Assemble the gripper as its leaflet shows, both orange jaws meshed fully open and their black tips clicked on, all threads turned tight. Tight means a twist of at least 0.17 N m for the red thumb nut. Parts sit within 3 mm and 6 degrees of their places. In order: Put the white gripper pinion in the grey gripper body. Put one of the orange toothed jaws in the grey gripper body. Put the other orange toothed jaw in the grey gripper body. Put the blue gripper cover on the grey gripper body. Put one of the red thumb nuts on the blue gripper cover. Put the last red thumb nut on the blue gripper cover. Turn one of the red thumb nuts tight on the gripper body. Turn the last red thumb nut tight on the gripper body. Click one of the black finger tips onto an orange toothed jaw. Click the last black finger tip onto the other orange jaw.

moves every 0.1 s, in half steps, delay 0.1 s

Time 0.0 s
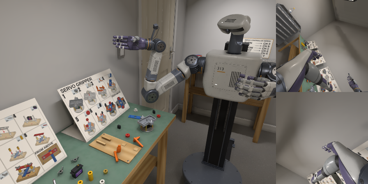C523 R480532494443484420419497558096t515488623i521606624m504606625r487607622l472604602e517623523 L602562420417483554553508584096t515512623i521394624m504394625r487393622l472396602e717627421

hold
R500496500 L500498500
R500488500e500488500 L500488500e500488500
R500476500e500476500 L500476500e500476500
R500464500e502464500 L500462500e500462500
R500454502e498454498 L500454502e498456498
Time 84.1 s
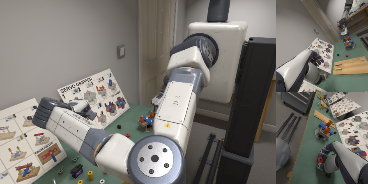C523 R530646495500600500420500440015t515531624i524562625m506561625r490540560l479540554e615572551 L449596397503592540492540409040t515481624i521426625m504426625r488425622l472423609e508566310

R500462500
R500460500r500501498l500501498
R500470500
Rr499501499l500501499
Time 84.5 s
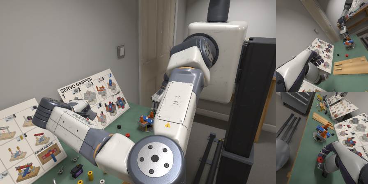C523 R531640495500600500420500440015t515531624i524562625m506561625r490541558l479541552e616569553 L449596397503592540492540409040t515481624i521426625m504426625r488425622l472423609e508566310

hold
hold
R493480493500498500500t500509498r500501499
R483458485500496500500
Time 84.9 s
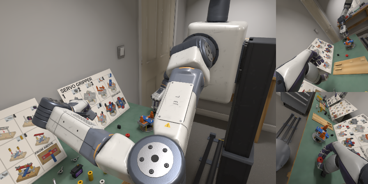C523 R531638495500600500420500440015t515531624i524562625m506561625r490542557l478542551e616569553 L449596397503592540492540409040t515481624i521426625m504426625r488425622l472423609e508566310

R464442469500494500500
R450442454498494500500
R436448442498496500500e415536492
R429456437498496500500
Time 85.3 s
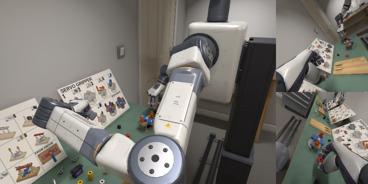C523 R523627488500600499422499437015t515531624i524562625m506561625r490542556l478542551e609571553 L449596397503592540492540409040t515481624i521426625m504426625r488425622l472423609e508566310

R426468435500496500500
R433482438498494500500
R442502447498494500500
R457520461
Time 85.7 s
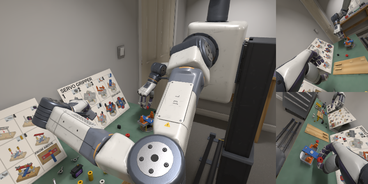C523 R509622476500600498424499435015t515531624i524562625m506561625r490542556l478542551e590579549 L449596397503592540492540409040t515481624i521426625m504426625r488425622l472423609e508566310

R476532478500498502500
R490532491498498502500
R500522498
hold
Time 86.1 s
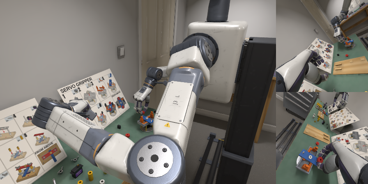C523 R505628472500600497426498433015t515531624i524562625m506561625r490542556l478542551e583584545 L449596397503592540492540409040t515481624i521426625m504426625r488425622l472423609e508566310

hold
hold
R500500500502500502500
R500500502504500501500
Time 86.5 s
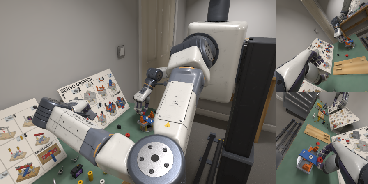C523 R505628472499600497426498433015t515531624i524562625m506561625r490542556l478542551e584584545 L449596397503592540492540409040t515481624i521426625m504426625r488425622l472423609e508566310

R502502502
R500502500
R500506500
R500506500
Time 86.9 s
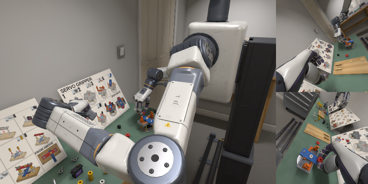C523 R505628472499600499426498433015t515531624i524562625m506561625r490542556l478542551e584584544 L449596397503592540492540409040t515481624i521426625m504426625r488425622l472423609e508566310

R500508500
R500508500
R500510500
R500508500
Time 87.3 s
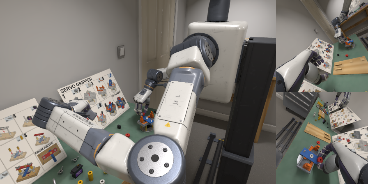C523 R505630472499600499426498433015t515531624i524562625m506561625r490542556l478542551e584585544 L449596397503592540492540409040t515481624i521426625m504426625r488425622l472423609e508566310

R500506500
hold
Rt500512497i499494499
Rt500513496i499493498
Rt501514496m501495499
Rt500507498i499496499m500497499
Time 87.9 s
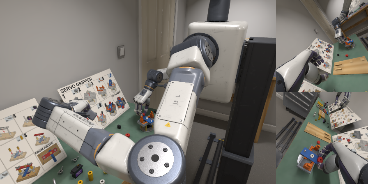C523 R505631472499600499426498433015t515531624i524561625m506561625r490542556l478542551e584585544 L449596397503592540492540409040t515481624i521426625m504426625r488425622l472423609e508566310

Rt500499500i500501500m499500500
Rt500498500i500503500m499502500
Rt500496500i500505500m500504500
Rt500496500m500505500
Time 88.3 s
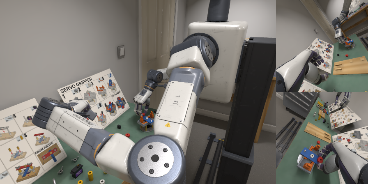C523 R505631472499600499426498433019t515529624i524563625m505563625r490542556l478542551e584585544 L449596397503592540492540409040t515481624i521426625m504426625r488425622l472423609e508566310

Rm500503500
Ri500502500m501502500r500500503l500499502
Rm501501500r500499504l501498506
R500490500m501501500r500498507l500499504
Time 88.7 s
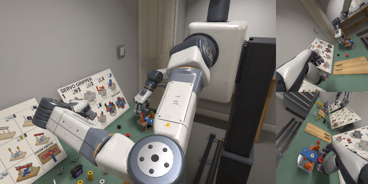C523 R505631472499600499426498433026t515526624i524567625m506567625r490542558l478541552e584585544 L449596397503592540492540409040t515481624i521426625m504426625r488425622l472423609e508566310

R500476500m500501500r500500504
R500462500r500501503l500500502
R500456500r500500502
R500464500r500500502
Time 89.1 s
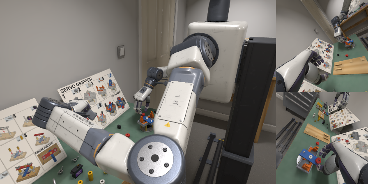C523 R505626472499600499426498433027t515525624i524568625m506568625r490542563l478540557e583584545 L449596397503592540492540409040t515481624i521426625m504426625r488425622l472423609e508566310

R500482500l500500502
Rr500499501
Rr500499501
R500500500l501499501
R497498496t500497500i499503500m500504500
